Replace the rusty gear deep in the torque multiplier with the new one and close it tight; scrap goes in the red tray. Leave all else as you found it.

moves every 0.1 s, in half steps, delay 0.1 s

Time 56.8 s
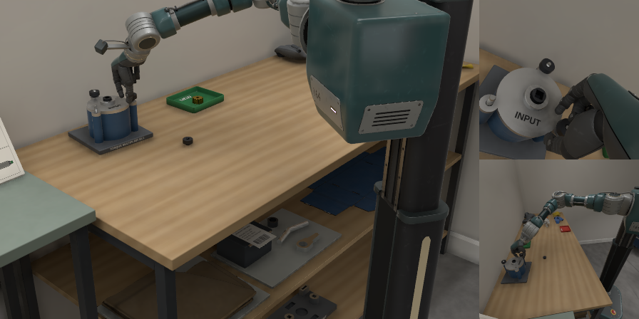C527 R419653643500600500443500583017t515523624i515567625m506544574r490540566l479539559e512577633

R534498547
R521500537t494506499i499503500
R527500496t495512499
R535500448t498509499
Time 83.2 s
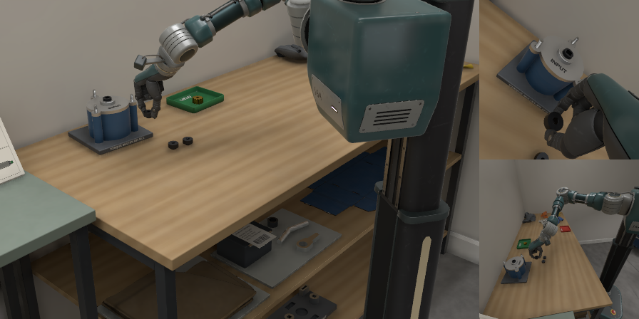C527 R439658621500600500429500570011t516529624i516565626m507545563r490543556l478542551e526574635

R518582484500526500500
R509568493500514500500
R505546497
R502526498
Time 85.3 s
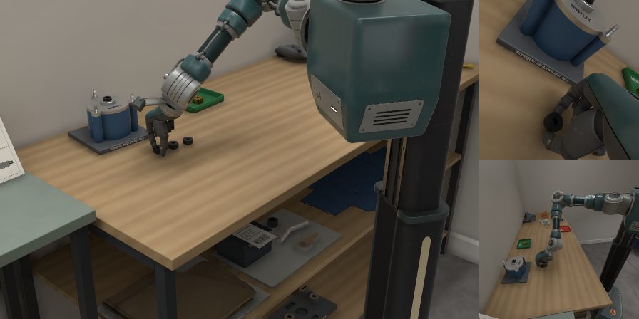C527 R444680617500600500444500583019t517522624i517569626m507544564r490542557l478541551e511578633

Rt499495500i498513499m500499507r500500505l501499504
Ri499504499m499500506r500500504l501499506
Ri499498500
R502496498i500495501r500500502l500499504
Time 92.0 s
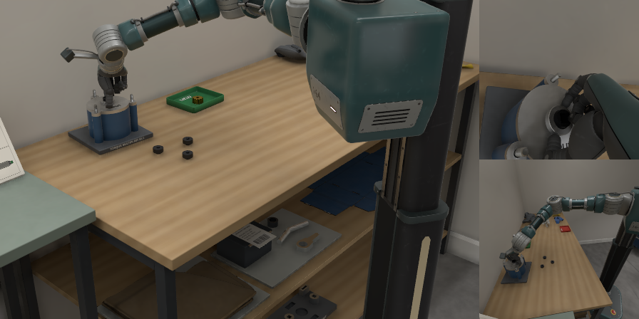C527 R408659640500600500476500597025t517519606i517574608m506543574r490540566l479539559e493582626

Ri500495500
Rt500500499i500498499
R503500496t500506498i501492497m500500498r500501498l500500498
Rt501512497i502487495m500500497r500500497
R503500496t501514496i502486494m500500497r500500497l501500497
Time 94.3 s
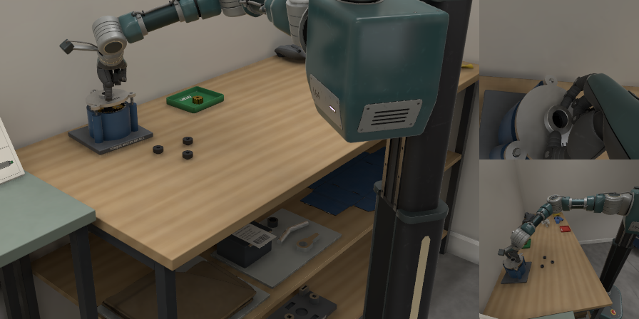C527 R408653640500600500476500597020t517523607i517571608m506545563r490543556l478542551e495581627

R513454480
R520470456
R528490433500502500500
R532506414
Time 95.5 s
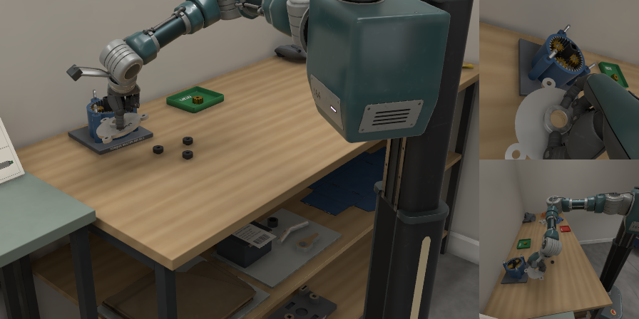C527 R423659599500600500478500597020t517523607i517571608m506545563r490543556l478542551e490583624

R515586466
R509578477
R506556489
R505532497
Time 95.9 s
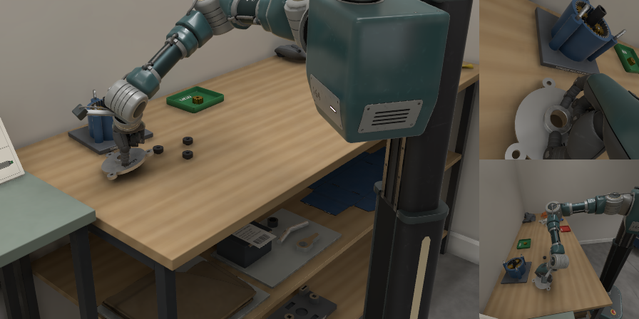C527 R426678592500600499478501598020t517523607i517571608m506545563r490543556l478542551e483590619

R504512499
hold
R502504498500500500500
hold
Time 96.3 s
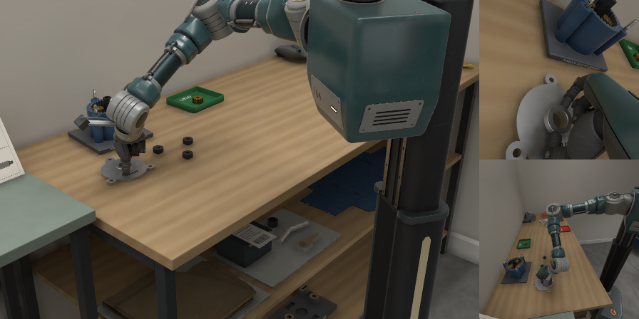C527 R426682591499600499479501598021t517522606i518571608m506545563r490543556l478542551e482592618

R502498500
hold
hold
R502498498t502515495
R502496498
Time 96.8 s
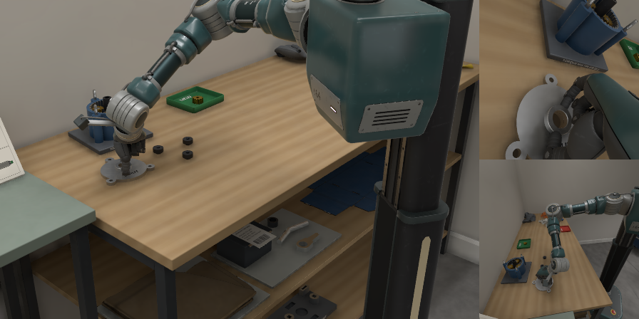C527 R426682591500600499479501598021t517522606i518571608m506545563r490543556l478542551e482592618

hold
hold
hold
hold
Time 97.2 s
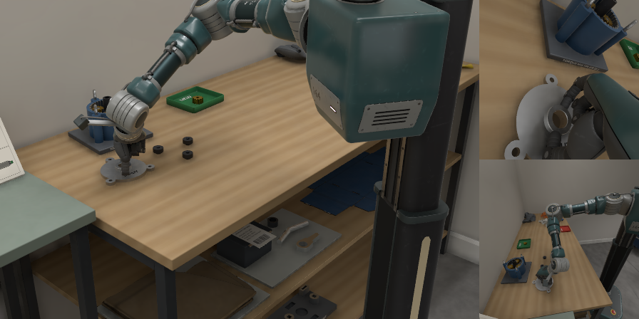C527 R426682591500600499479501598021t517522607i518571608m506545563r490543556l478542551e482592618

R502498498t501507498i501492497
Rt499500500i500499500
Rt500499500i500501500
Rt499498500i500502500
Rt500497500i500502500
Rt500496500i500503500
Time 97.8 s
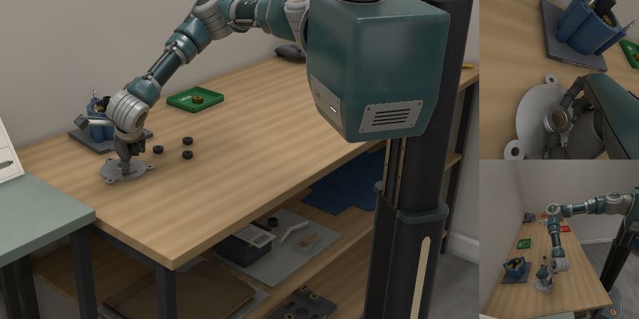C527 R426682591500600499479501598023t517520607i517573608m506545563r490543556l478542551e482592618

Rt499494501i499506500m500499505r500499502l500500502
Rt499496501m500500506r500498506l501498505
Ri499503500m500500506r500498504l501497505
Rt499500500i499501500m500500506r500498506l501498505
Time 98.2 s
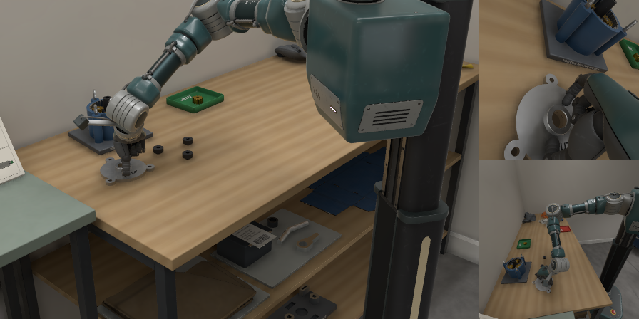C527 R426682591500600499479501598032t516515608i517578608m506544568r490542560l478541554e482592618

R502492498m500499505r500499505l500500503
R504478499l500500502
R504462501m500500502l500500502
R504452501r500500501
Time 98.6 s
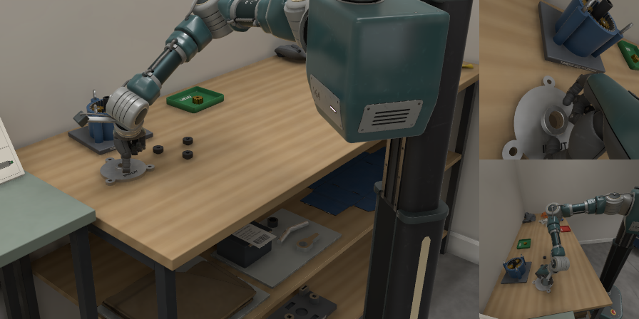C527 R426679591500600499478501598031t516515608i516579608m506543573r490540565l478540558e483591618

R502462498
R502480498
R502496498
hold
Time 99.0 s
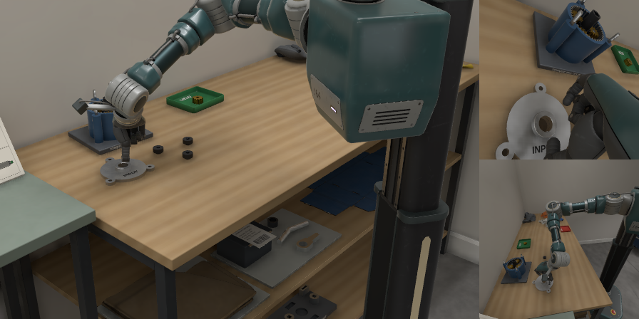C527 R426673591500600499479501598031t516515608i516579608m506544574r490540566l478540560e485588620

hold
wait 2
Rt501498504i499504506
R502498498t503491512i499512514
Rt501482516i499521515
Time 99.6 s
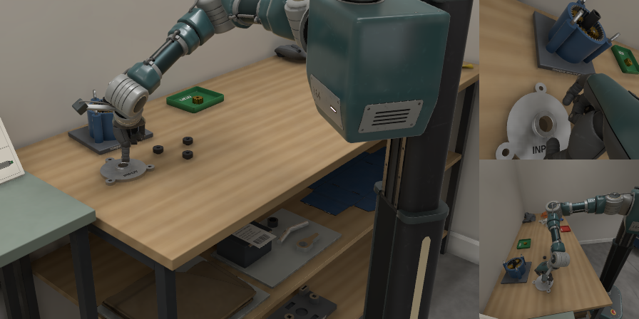C527 R426673591500600499479501598032t516514608i515580610m506544574r490540566l478540560e484588620

Rt500477511i501518509
Rt500482503i501512501
Rt498491499i501505499
hold
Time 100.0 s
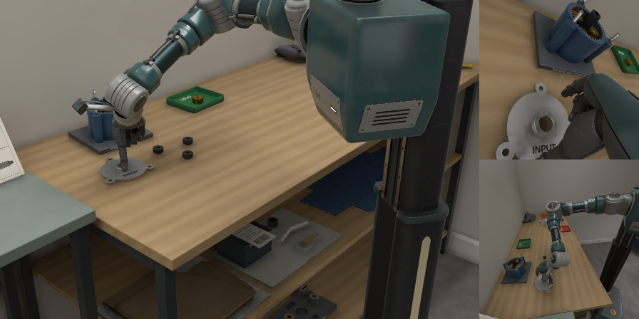C527 R426673591500600499479501598067t517491624i515603624m506544574r490540566l478540560e484588620

hold
R499476504500492500500t499508501i500490502
R496450514502482500500t500514501i500485502
R492432531502472500500t500515501i500484501
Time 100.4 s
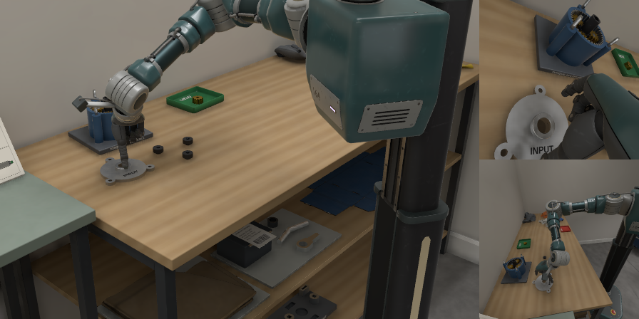C527 R426670592500600499474501597064t515493624i515600625m506544574r490540566l478540560e485588621

R486424544500464500500t500513500i500488500
R482424556500462500500t500513500i500488500
R479428564500462500500t500514500i500488500
R476442571500462500500t500508500i500492500
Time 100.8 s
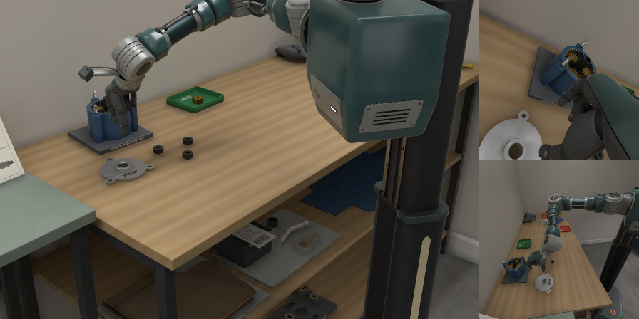C527 R422654603500600500450500587038t515510624i515582625m506544574r490540566l478540560e497581628

R473456579500462500500t500507499i500494499m500500499r500500499l500500499
R470474585500460500500t500499500i500498500m501500500r500500501l500499500
R467490588500460500500t500502500i500497500m500500501
R469500591502462502500t500503500m500500501r500500501
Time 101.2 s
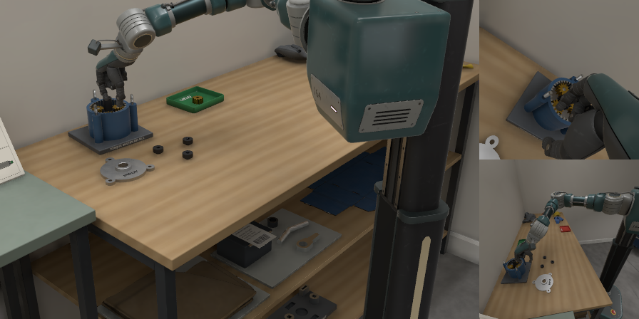C527 R415646620501600500427501569027t515517624i515575625m507544574r490540566l478539559e508577632

R470502587502464502500t500508499i500492499m500500499r500500499
R476502571500470500500t501518496i502482496m500500497r500500497l501501498
R483500552500478500500t500501500i500499500m499500500r500500499l501500500
R492500527t500495501i499507501m500500501r500500501
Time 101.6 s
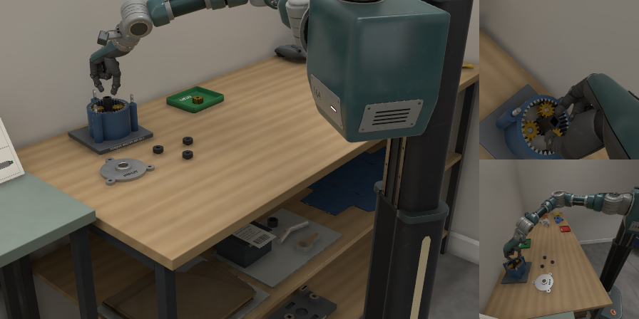C527 R408647638501600500413501549009t516529622i516562623m506544573r490540565l479539559e511576633

Rl500500501
hold
hold
R504522499
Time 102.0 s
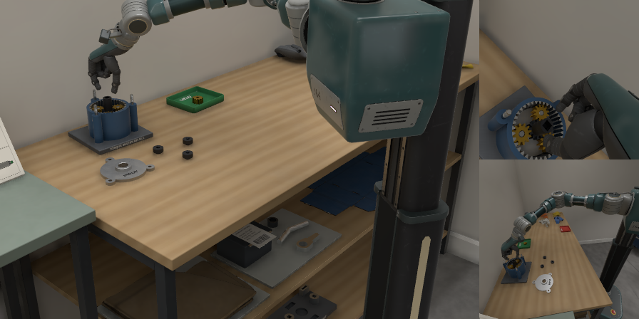C527 R408647640500600500412500547022t515521624i515573625m506544574r490540566l479539559e510577633

R506542501
R504544501
R504530499
R505516497
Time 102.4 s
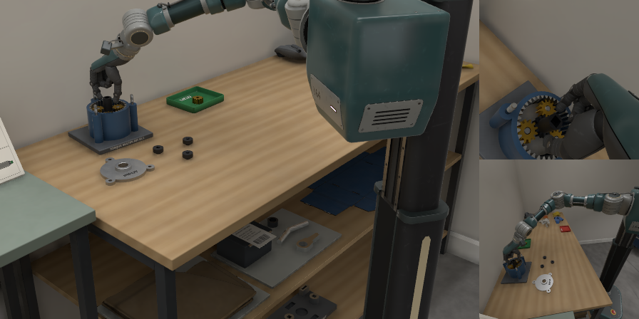C527 R408655640501600500412501547023t515520624i515573625m506544574r490540566l479539559e509577632

hold
hold
hold
Rt500504500i500496500
hold
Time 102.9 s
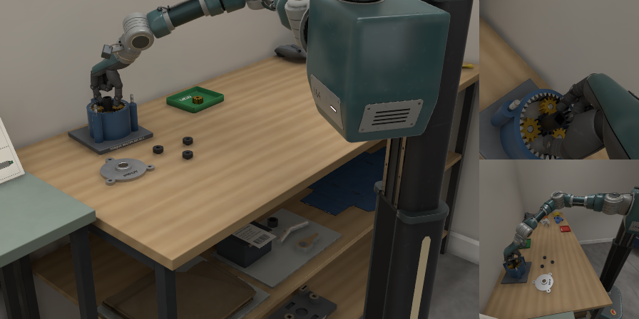C527 R408656640501600500412500547023t515520624i515573625m506544574r490540566l479539559e508578632

Rt500504500
Rt500503500i500496500
Rt500503500
Rt500503500i500496500
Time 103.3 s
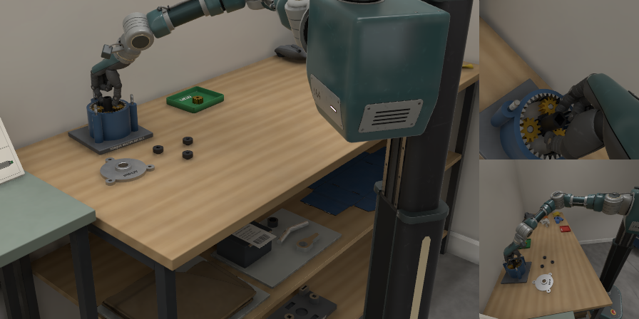C527 R408656640501600500412500547016t515525624i515568625m506544574r490540566l479539559e508578632

Rt500503500i500496500
Rt500503500i500496500
Rt500503500i500501500
Rt500503500
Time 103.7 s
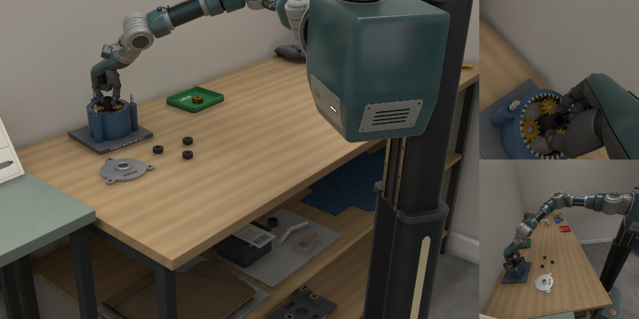C527 R408656640500600500412500547011t516529624i515565625m506544574r490540566l479539559e508578632

Rt500504500
Rt500502499i500496499
Rt500505498i501491498m500500498r500500498l500500498
Rt500509497i501487497m500500497r500500497l501500497
Ri501489497m500500497
Rm500500497r500500497l501501497
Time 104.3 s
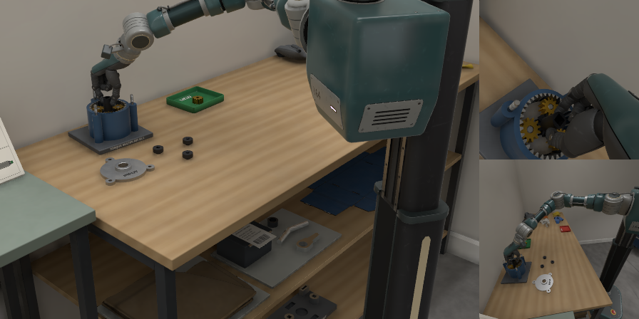C527 R408656640501600500412500547008t515531624i515564625m507544572r490540564l479539558e508578632

Rt501510498m500500497r500500497
Rm500500497r500500497l500500498
Rm500500497r500500497l500500498
R502498498500514502500
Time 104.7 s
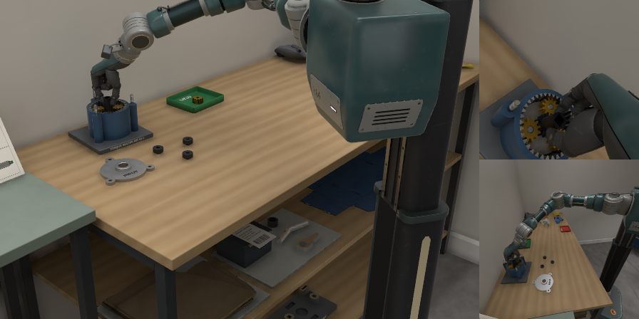C527 R408656640500600500412500547008t515531624i515564625m507544569r490540561l479540555e508578632

R502498498502540502500m500500497r500501497l500501498
R503498496502560500500
R503498494500566500500m500500497l500501498
R503498496500568500500m500501498r499501499
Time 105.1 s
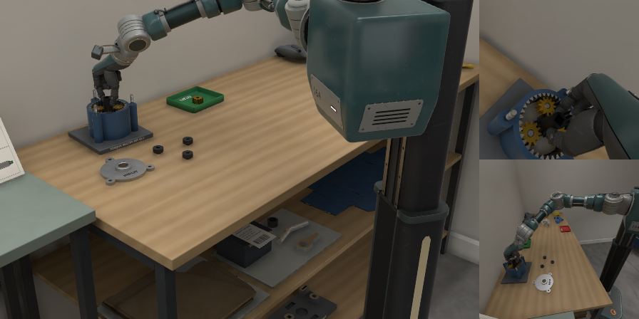C527 R408656640500600500427500568008t515531624i515564625m507544565r491541558l479541552e505579631

R502498498500568500500e450512481
R503498496500568500500
R503498496500566500500t503510497i501491498m500501499r500501499l500501500
R503498496500566500500
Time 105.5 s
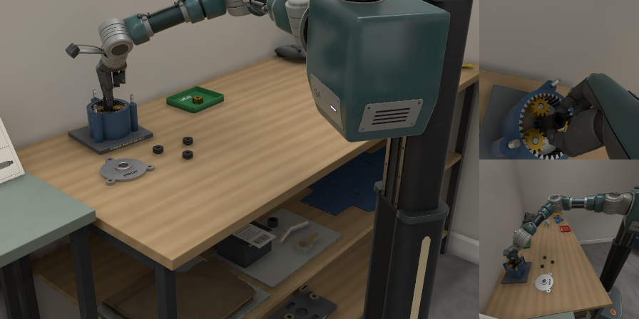C527 R408656640500600500469500595008t514531624i515564625m507545563r490542557l478541551e496581627

R505498497500568500500e440510465
R505498497500568500500
R503496496500566500500
R503498496500566498500
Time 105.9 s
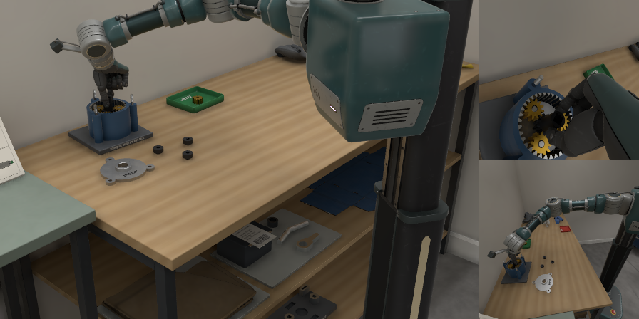C527 R408656640499600500518500598008t515531624i515564625m507546562r490542556l478542551e485583621

R503498496500566500500
R503498496500552500500
R505496497500524500500
R504496499
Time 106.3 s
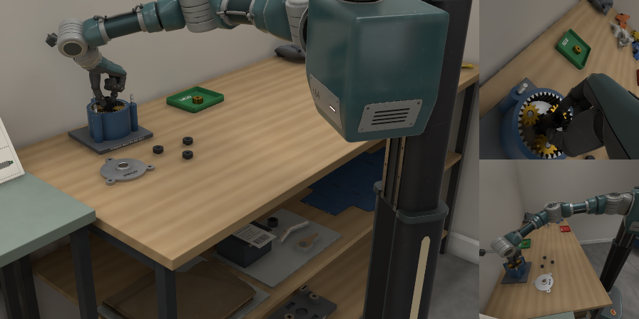C527 R408656640500600500560500580008t515531624i515564625m507546562r490542556l478542551e474587612

R504496499500500500500
R504498499
hold
Rt501505499i501495499
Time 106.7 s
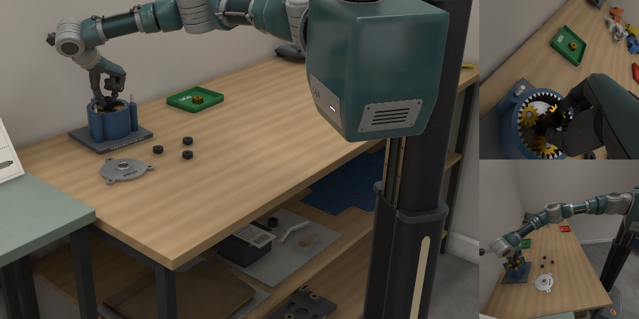C527 R408656640500600500562500578008t515531624i515564625m507546562r490542556l478542551e473587611

Rt499500500i500500501
Rt500499500i500501500
Rt500498500i500502500
Rt500498500i500502499
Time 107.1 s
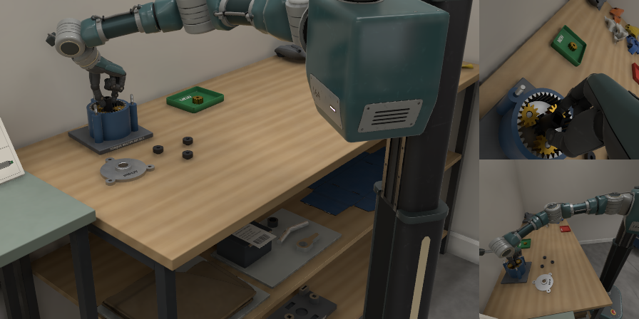C527 R408656640500600500562500579011t515530624i515565626m507546562r490542556l478542551e473587611

Rt500498500i500503500
Rt500493500i500506500m500499504r500499502l501498502
Rt500493500i500506500m500499506r500498506l500499503
Rl501498505
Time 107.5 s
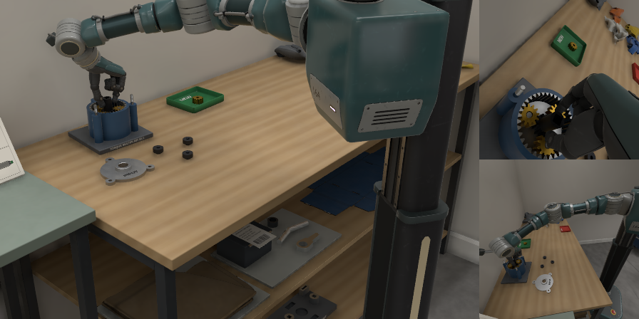C527 R408656640500600500562500578017t515525624i515570625m507545565r490542558l478541552e473587611

Rm499500506l500499504
Rt500499500m499500505r500500502
Rm500499505r500500502l500500502
R502490498m500500502r500500502
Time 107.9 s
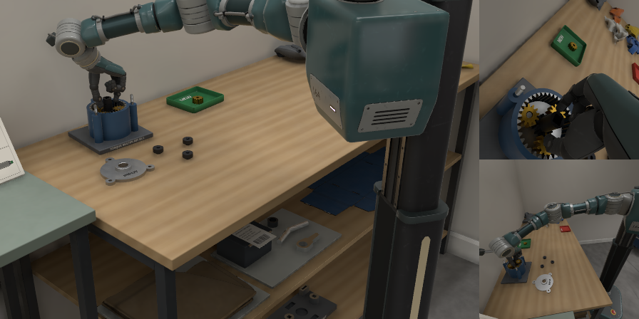C527 R408656640500600500562500578022t515521624i515573625m506544572r490540563l478540557e473587611

R502476498m500500502r500500502l500500502
R504462499m500500501r500500502
R504454499
R504462499l501500501
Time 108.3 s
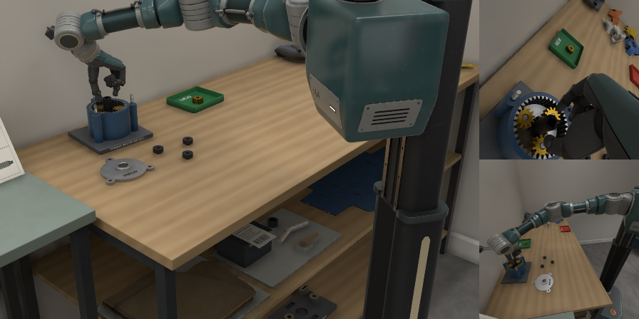C527 R408651640500600500562500579022t515521624i515573625m506544574r490540565l478540559e474586612

R503482496
hold
hold
R504498499
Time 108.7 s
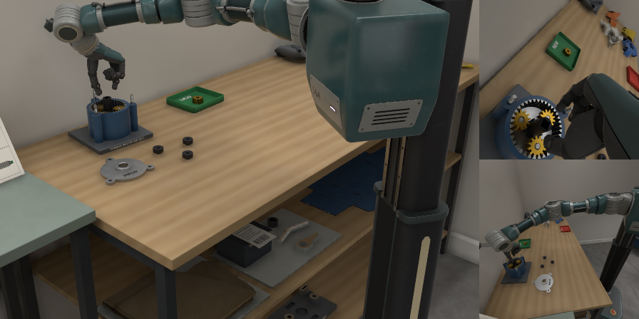C527 R408647640500600500562500579022t515521624i515573625m506544574r490540566l479540559e475584613

Rt500498501i500503500m500500501
Rt500485502i500518499m499504513r500500504l500499501
Rt499465497i501538492m498524533r498509529l501499514
Rt499453487i505546486m497565537r495544548l497519540
Rt500458481i506538483m499578520r496578537l492561539
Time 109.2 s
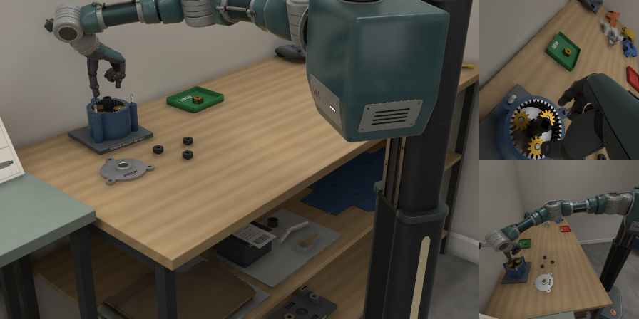C527 R408647640500600500562500579049t514506626i515592624m505548590r490540575l479538563e475584613

Rm500558502r499579509l489581511
Rt501490491m501529493l494563487
Rm500511495r502520490l498530481
Rm500505497l500511490
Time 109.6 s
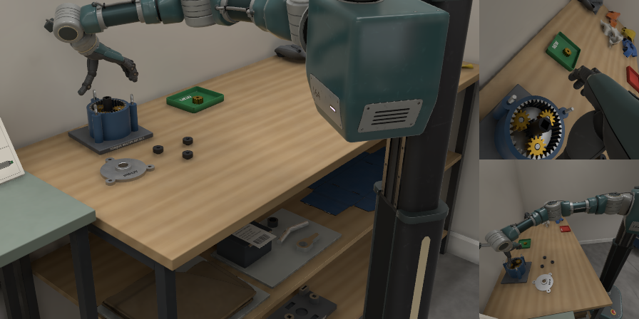C527 R408647640500600500562500579096t514464607i521629607m504625611r487624609l469614594e475584613

R503498496498484502500t500502501m499500500r500499502l501502498
R503498496496458501500t500503502i500498501m500497502
R504496499496438501500t500502501i500498502m500498502r500499501l500500501e543484538
R503496496494432501500i500499501m501500500r500499501l500500501
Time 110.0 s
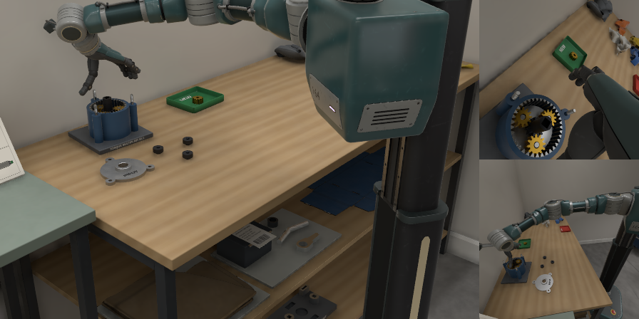C527 R408647639500600499550501587096t515465608i521629607m504629609r487628607l470623586e478583616

R501498494492432501500t500503502i500498501m500499500
R501500496494432501500t500499500i500501500m500500501
R501498496494438503500t500501501i500499501m500499501
R499496492495454503500t500503502i500497502m500498501
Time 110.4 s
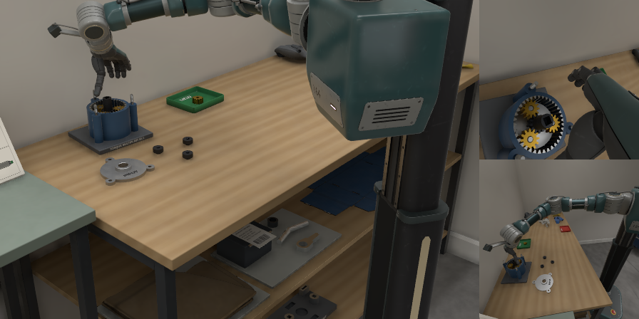C527 R408647639501600494501506600096t515468609i521627609m504628610r487627608l470622587e489580624

R499494492498472502500t500499500i500499500m500499500
R501496494t500502502i500499501m500499501
R502498498500498500500t500499500m500500501
Rt500502501
